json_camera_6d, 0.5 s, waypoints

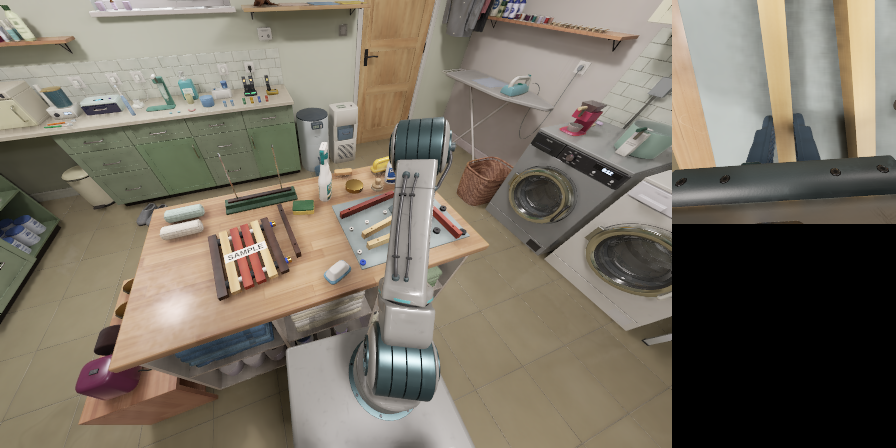R 279 25 905, -1 67 75, -41 -68 60, 19. Base. Head -14 48. Camera 725, 0 -67 -74
{"arm": {"position": [0.279, 0.025, 0.905], "rotation": [-0.910, 0.304, -0.280, -0.414, -0.681, 0.604], "gripper": 0.019}, "base": [0.000, 0.000, 0.000], "head": [-0.245, 0.838]}

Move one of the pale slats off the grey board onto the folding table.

{"arm": {"position": [0.248, -0.015, 0.866], "rotation": [-0.808, 0.436, -0.396, -0.589, -0.606, 0.535], "gripper": 0.010}, "base": [0.000, 0.000, 0.000], "head": [-0.245, 0.838]}
